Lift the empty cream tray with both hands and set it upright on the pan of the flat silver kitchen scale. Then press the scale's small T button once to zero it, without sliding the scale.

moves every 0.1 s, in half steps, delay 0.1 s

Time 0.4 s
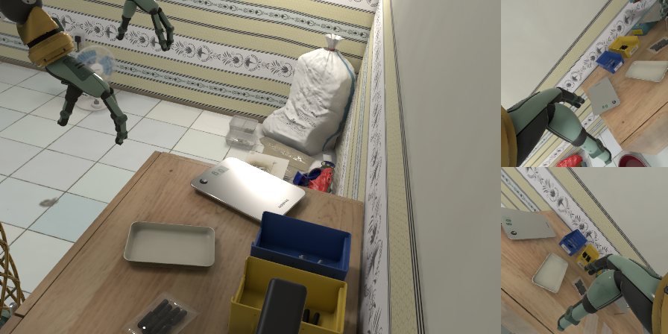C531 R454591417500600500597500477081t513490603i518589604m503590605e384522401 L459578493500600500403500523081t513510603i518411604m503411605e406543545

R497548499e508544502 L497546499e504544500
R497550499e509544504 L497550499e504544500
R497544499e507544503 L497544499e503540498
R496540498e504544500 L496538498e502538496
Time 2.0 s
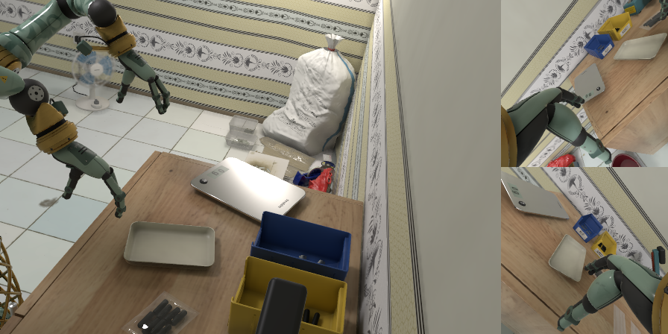C531 R454625417500600500597500477081t513490603i518589604m503590605e384558401 L459613493500600500403500523081t513510603i518411604m503411605e406578545

hold
hold
hold
R500500500501500497500t500507501i500493501m500492500 L502496485499508491500t500493501i500507501m500507500
R504500500498500494500t500512501i500488501m500488500 L508488469498514482500t500488501i500512501m500512500
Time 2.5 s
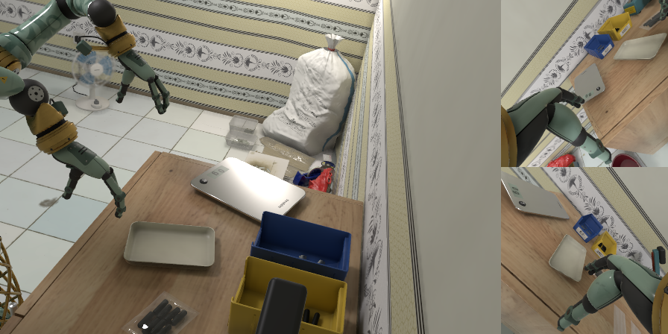C531 R454625417500600500597500477081t513490603i518589604m503590605e384558401 L459613493500600500403500523081t513510603i518411604m503411605e406578545

R507504500496500490500t500512501i500487501m500488500 L513482454494520473500t500488501i500513501m500512500
R510506501496502490500t500512500i500489500m500488500 L517480444491526463500t500488500i500511500m500512500
R511506502496502490500t500511500i500489500m500488500 L517480442486528459500t500489500i500511500m500512500
R513508501495500489500t500512500i500490500m500488500 L521482439484530460500t500488500i500510500m500512500
